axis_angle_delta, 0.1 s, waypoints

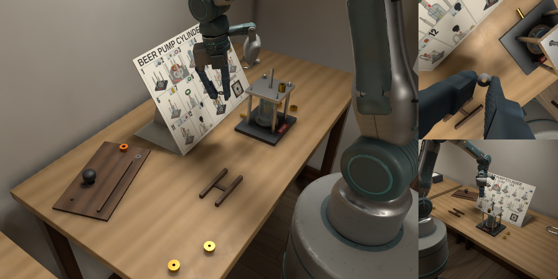R 472 -53 173, -12 -9 -99, -76 -63 16, 16. Base. Camera -65 611 695, 52 -58 -62, -75 -66 0

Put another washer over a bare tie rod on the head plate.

position: -2.1 -7.4 1.3; rotation: -0.11 0.06 0.99 8.8; gripper: 1.4
base: 0.0 0.1 0.0
